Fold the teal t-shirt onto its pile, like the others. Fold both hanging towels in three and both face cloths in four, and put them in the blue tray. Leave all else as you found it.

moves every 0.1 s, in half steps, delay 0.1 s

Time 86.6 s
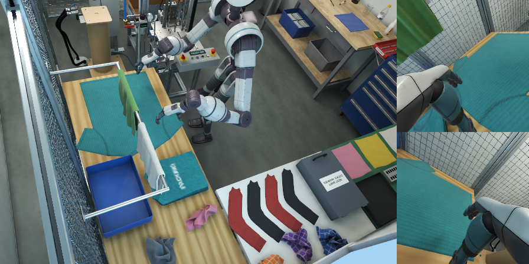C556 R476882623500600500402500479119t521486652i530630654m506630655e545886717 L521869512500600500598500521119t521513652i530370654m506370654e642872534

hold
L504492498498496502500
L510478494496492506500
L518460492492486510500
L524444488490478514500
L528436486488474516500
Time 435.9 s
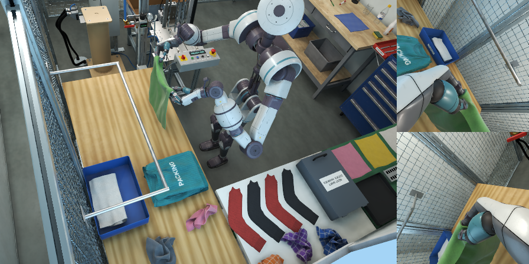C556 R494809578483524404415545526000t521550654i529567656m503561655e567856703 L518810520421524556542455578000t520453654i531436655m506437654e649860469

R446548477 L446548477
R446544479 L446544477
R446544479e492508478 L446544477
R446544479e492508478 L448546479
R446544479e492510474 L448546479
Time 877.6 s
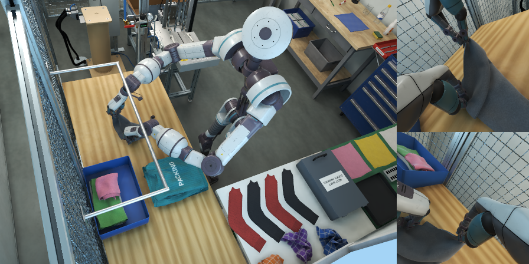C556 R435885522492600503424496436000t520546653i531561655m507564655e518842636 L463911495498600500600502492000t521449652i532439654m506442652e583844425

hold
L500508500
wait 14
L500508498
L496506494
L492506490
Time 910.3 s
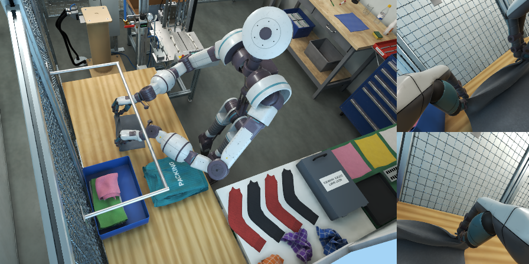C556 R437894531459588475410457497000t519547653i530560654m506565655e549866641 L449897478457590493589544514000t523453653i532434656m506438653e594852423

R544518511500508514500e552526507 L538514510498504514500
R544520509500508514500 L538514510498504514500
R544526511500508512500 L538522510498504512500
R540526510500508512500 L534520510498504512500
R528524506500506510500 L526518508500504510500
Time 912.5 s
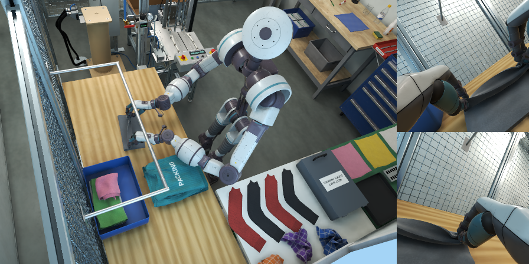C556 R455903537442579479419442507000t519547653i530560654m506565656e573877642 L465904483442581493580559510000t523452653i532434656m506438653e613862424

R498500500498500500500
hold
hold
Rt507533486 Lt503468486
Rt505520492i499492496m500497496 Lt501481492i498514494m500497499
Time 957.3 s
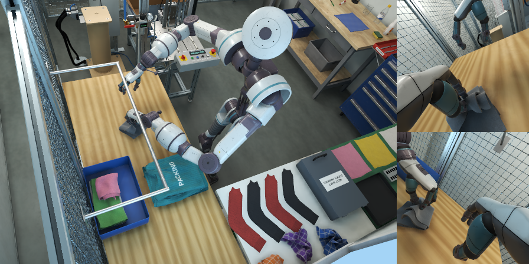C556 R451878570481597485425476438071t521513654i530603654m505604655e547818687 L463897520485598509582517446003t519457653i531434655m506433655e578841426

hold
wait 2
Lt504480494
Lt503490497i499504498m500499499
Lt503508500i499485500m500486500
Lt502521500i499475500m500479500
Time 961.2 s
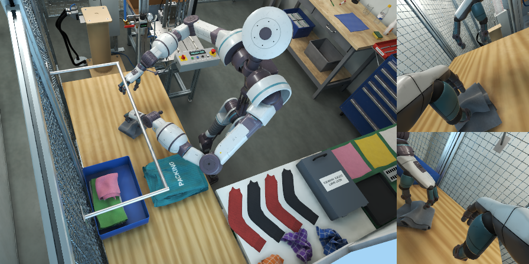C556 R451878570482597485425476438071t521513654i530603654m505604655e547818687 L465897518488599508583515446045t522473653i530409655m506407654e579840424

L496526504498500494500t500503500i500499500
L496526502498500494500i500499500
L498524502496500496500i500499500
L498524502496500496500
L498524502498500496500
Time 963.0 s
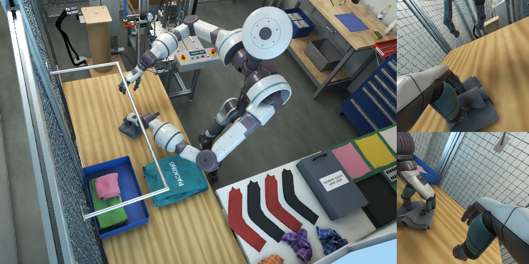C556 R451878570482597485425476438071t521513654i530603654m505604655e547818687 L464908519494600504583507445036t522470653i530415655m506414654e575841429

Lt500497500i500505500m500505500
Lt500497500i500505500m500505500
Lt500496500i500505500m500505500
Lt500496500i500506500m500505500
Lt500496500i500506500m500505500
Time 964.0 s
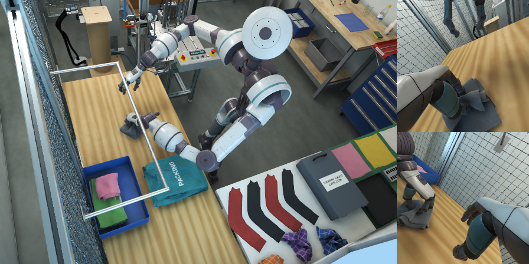C556 R451878570482597485425476438071t521513654i530603654m505604655e547818687 L464907519494600504583507445013t521462654i530430655m506428655e575841429

Lt500497499i500507499m500506499
Li500502499m500506499
Lt500497499m500506499
Lm500506500
Lt500495499i500504499m500501499
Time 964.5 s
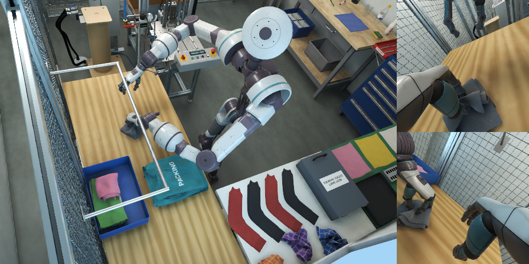C556 R451878570482597485425476438071t521513654i530603654m505604655e547818687 L464907519494600504583507445010t521463654i530432655m506434655e575841429

Lt501487497i500509497m500503498
Lt502480494i499514495m501505496
Lt502476493i499516494m501508496
hold
Lm500507497
hold
Lt502477493
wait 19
L500496500496500496500
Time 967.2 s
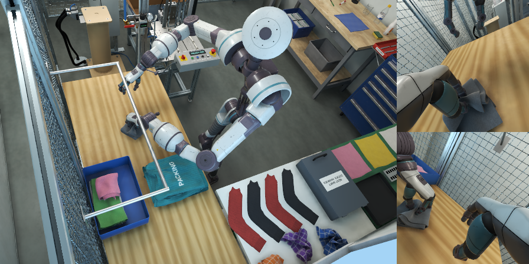C556 R451878570482597485425476438071t521513654i530603654m505604655e547818687 L464907519494600504583507445006t521461654i530434655m506435655e575841429

L498492500494500490500
L496486502490500486500
L496484502486500482500
L498482504486500480500
L498484502486500478500m501507497
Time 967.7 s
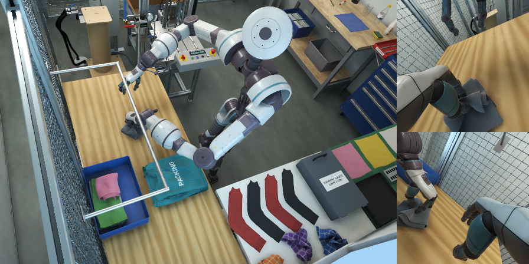C556 R451878570481597485425476438071t521513654i530603654m505604655e547818687 L464905519504600497584495445005t521461654i530435655m506436654e569837432

L498490500486500478500
L498490502486500478500
L498492502484500478500
L498492500484500480500
L498494502486500480500
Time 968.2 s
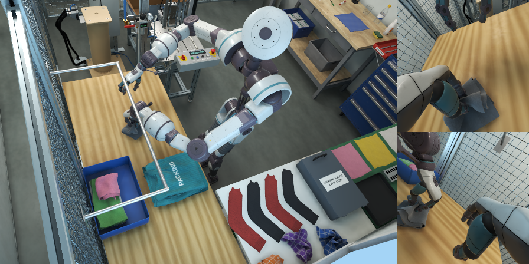C556 R451878570482597485425476438071t521513654i530603654m505604655e547818687 L464902519523596485580472447005t521461654i530435655m506437654e559830439

L498496500486500478500t502476492
L500496500484500478500e461472544
L500496500486500480500
L500496500488500484500
L500498498490500488500
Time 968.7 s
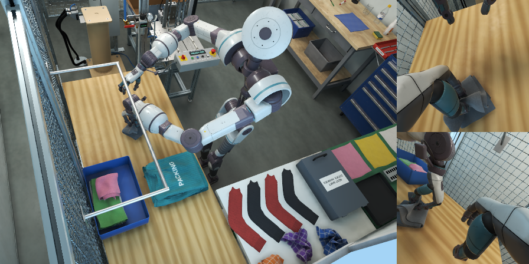C556 R451878570482597485425476438071t521513654i530603654m505604655e547818687 L465901519541587474573452452005t521462654i530436655m506437654e550823450

L500498500
L500500500498500498500i499514495
hold
hold
Lt502475492
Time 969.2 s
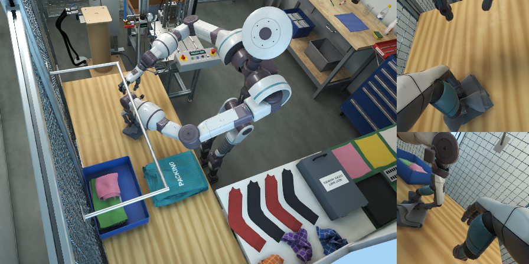C556 R451878570482597485425476438071t521513654i530603654m505604655e547818687 L466900518545584470570446454005t521462654i530437655m506438654e547822454

Lt502474492
Lt502475493
Lt501484495i500503498m500497499
Lt500501498i500485501m499486500
Lt500514499i500477500m499472502
Lt500517499i500477499m500477500
Lt500515500i500480498m500482500
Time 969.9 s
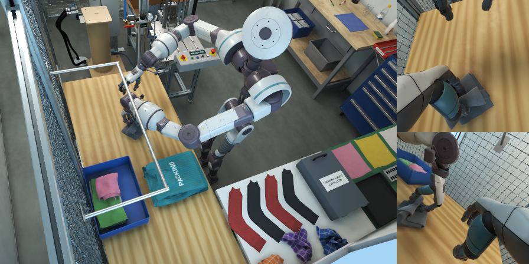C556 R451878570482597485425476438071t521513654i530603654m505604655e547818687 L466900518545584470570446454030t521468653i530420655m505418655e547822454

Lt500506500i500490499m500493499
Lt500501500i500496500m500497500
hold
hold
hold
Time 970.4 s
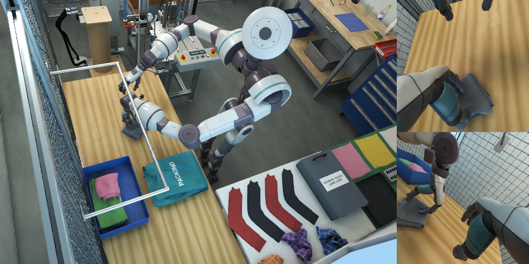C556 R451878570482597485425476438071t521513654i530603654m505604655e547818687 L465900518545584470570445454051t521477653i530406654m506407654e547822454

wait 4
L500496500
L500494500
L500494500
L500494500
L500492500
L500492500
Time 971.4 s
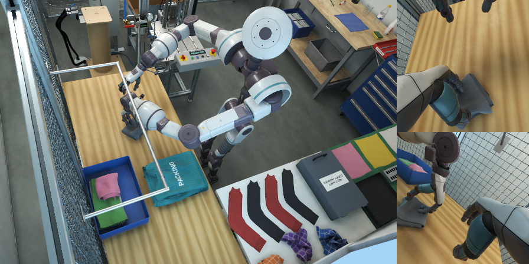C556 R451878570482597485425476438071t521513654i530603654m505604655e547818687 L466899518545584470570445454051t521477653i530406654m506407654e547822453

L500494500
L500494500
L500492500
L500494500
L500496500
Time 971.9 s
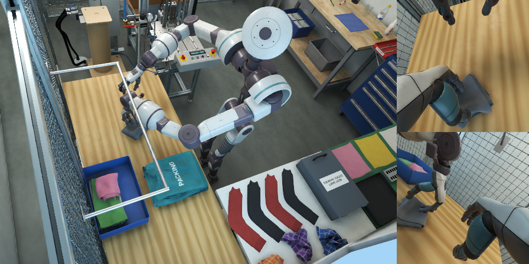C556 R451878570482597485425476438071t521513654i530603654m505604655e547818687 L466897518545584470570446454051t521477653i530406654m506407654e547821453

hold
hold
hold
L500494498504500504500
L502486498508500510500
L504480496512500518500
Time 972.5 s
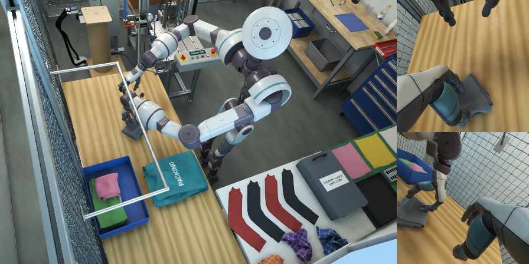C556 R451878571482597485425476438071t521513654i530603654m505604655e547818687 L465896518545585471571447454051t521477653i530406654m506407654e547821452

L506478496516500524500
L508484494518500526500
L508492494520500524500e547518441
L508500494520500524500
L508504494518500526500
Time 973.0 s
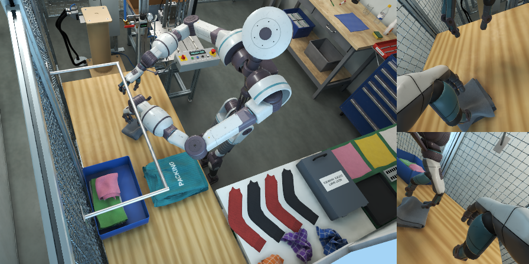C556 R451878570482597485425476438071t521513654i530603654m505604655e547818687 L466892518526595483579469448051t521477653i530406654m506407654e557824437

L510512494518500526500
L512514492518500524500
L510514492514500520500
L508514496510500516500
L504510500506500508500
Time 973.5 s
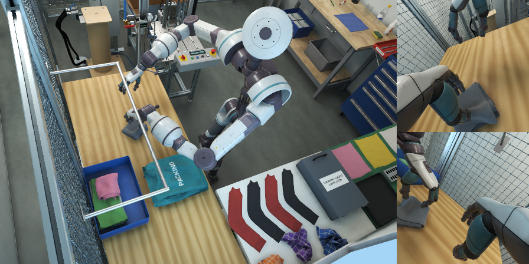C556 R451878570482597485425476438071t521513654i530603654m505604655e547818687 L467895517504600497583495445051t521477653i530406654m506407654e571832426

hold
hold
hold
hold
hold
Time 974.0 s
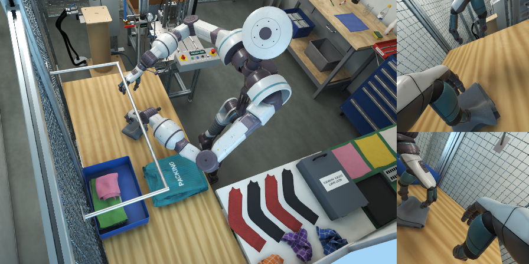C556 R451878570482597485425476438071t521513654i530603654m505604655e547818687 L468896517500600500584500445051t521477653i530406654m506407654e573834425

R500498498500494500500t500502500i500496500m500496500 L502490494502500502500
R498496496500484498500t500506500i500493500m500493500 L508480488502498504500
R498496492502476498500t500509500i500490500m500490500 L518468474504496506500
R500498488504470496500t500509500i500495500m500495500 L528460460506494508500
R502500482506466494500t500503500i500495500m500495500 L537452448506494510500e555486441
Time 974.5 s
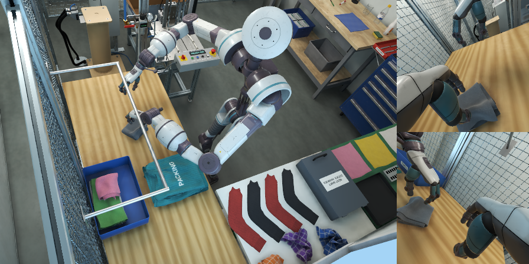C556 R450878569484598484434478428056t521519654i530595655m505596655e545815687 L470891513497600502585504447051t521477653i530406654m506407654e577834421

R500498478504466496500t500503500 L543452445506496508500
R502500476504466496500 L539458448506496506500
R502502480504464496500t501509498i500494499m500496499 L535468456504496504500
R502504480504464498500t500501500i499500500m500499500 L530474460502496504500
R502504476504466500500i500501500m500501500 L533476456502496504500
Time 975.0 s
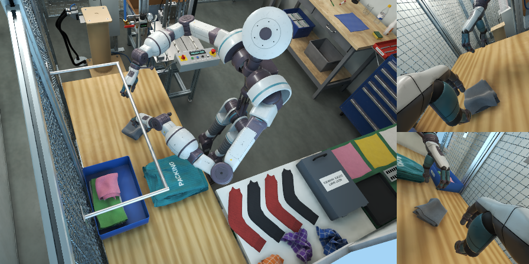C556 R452878564492599485459483410043t522526653i530589654m505591654e538815682 L480880500489599506586512451051t521477653i530406654m506407654e591831407

R504504472506466500500 L537476452
R504506468506466498500t500499500 L541474448502498502500
R506508466506464498500 L541472448502496502500e557472459
R506510464506464498500 L543474449504496502500
R506508464506466500500 L541474448502498504500
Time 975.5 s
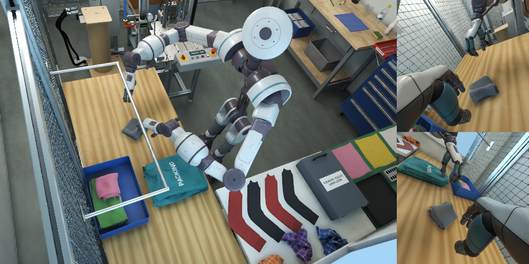C556 R453880556497599488490488401048t521524653i530592654m505593654e531823672 L490873487486599507587516454051t521477653i530406654m506407654e606826397

R506510462506466500500 L541478450502498502500
R506510462506466498500 L537478454502496502500
R506512462506466498500e463512444 L533480458502496504500
R506512464506466500500 L528484464502496504500
R506512464506466500500 L526488470502496502500
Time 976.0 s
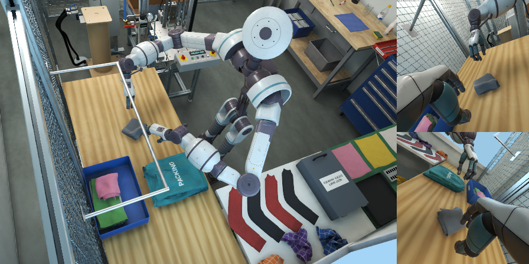C556 R455883546501600492522492403048t521524653i530592654m505593654e522828658 L500867475482598508588520457051t521477653i530406654m506407654e621820389

R506514462504466500500 L522488476502498502500
R508518460504466500500 L518490478502498502500
R508520460504464502500 L516490480
R508520460504464502500 L518492480502498502500
R508522460504466502500 L516492482
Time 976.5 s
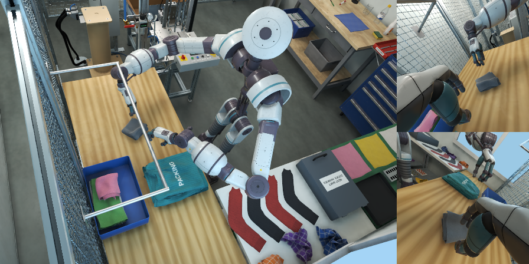C556 R457887536501600496552496415048t521524653i530592654m505593654e514832642 L505864469480597509588522459051t521477653i530406654m506407654e631816385

R510526460504466502500 L516494484502498502500
R510528460502466502500 L512494486
R508528460502466502500 L512494488500498502500
R508530460504466502500 L508494490500498502500
R510530460504466502500 L506498492502498502500
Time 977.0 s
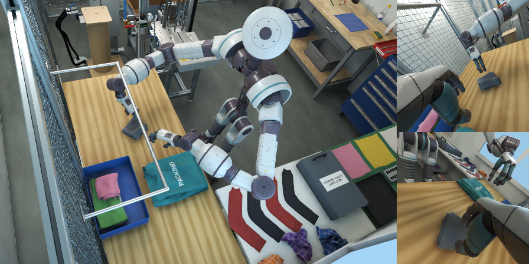C556 R460894526501600498576498435048t521524653i530592654m505593654e509834625 L509862465477597510589525461051t521477653i530406654m506407654e637814383

R508526466502472502500 L504500494
R506518476502480502500e488496462 L504500498500500502500
R502508488502490502500e490494482
hold
hold
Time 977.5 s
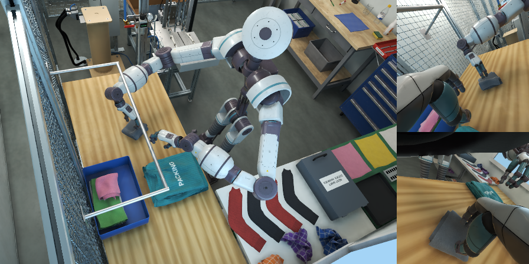C556 R461899519500600500587500451048t521524653i530592654m505593654e505834613 L509862464476597510589526462051t521477653i530406654m506407654e640813383

R500498500500500500500 L498498500
R500500500
R500508502
R500516504498498498500
R502524508
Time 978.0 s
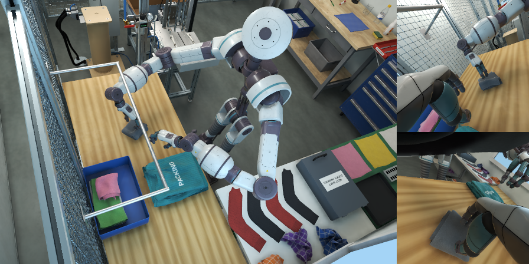C556 R461900520500600500587500451048t521524653i530592654m505593654e505834613 L509862464476597510589526462051t521477653i530406654m506407654e640813383

R502530510498498498500
R502526510500498498500
R502518506500498498500
R500508502
hold
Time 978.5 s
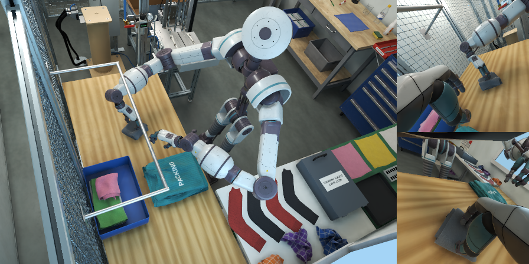C556 R462906522502600499588497453048t521524653i530592654m505593654e507837613 L509862464476597510589526462051t521477653i530406654m506407654e640813383

R500500500
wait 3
R502502500
hold
hold
R500500500
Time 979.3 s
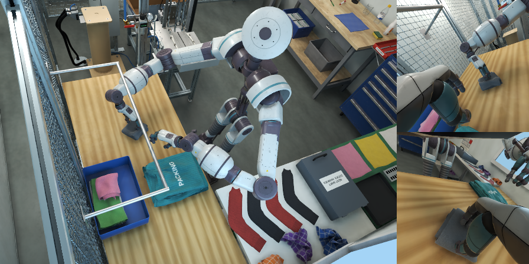C556 R462907522502600499588498453048t521524653i530592654m505593654e507837613 L509862464476597510589526462051t521477653i530406654m506407654e640813383

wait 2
R500504500
R500510500
R500514500
R500516500
R500516500
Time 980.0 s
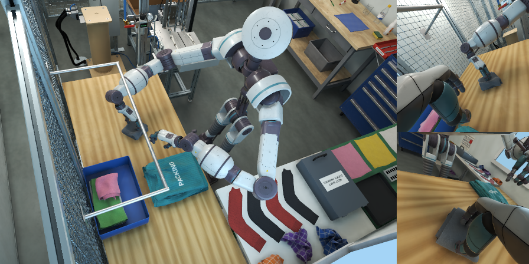C556 R462908522502600499588497453048t521524653i530592654m505593654e507838612 L509862464476597510589526462051t521477653i530406654m506407654e640813383

R500516500
R500514500
R500508500
R500504500500500500500m500499500
hold
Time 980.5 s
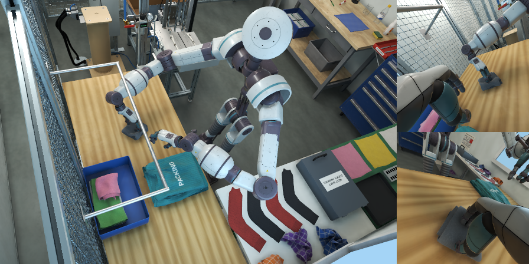C556 R462911522502600498588497453047t521524653i530592654m506593654e508839611 L509862464476597510589526462051t521477653i530406654m506407654e640813383

R500506500t500499500i500501501
hold
R500506500
Rm501500501
R500508500
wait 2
Ri499501500
Rm499501500
Rt499498500
hold
Ri500502499
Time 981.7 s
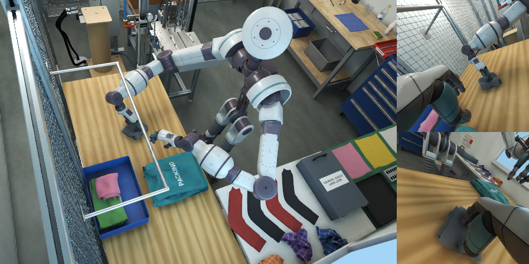C556 R462912522503600498588497453048t521523653i529592654m506592654e508839611 L509862464476597510589526462051t521477653i530406654m506407654e640813383

hold
Rt500499500
R498508500500500500500
R498508502500500498500i500501501m500501500
R498506500500500498500
R500506500500500498500
R500508500
Rt500499501
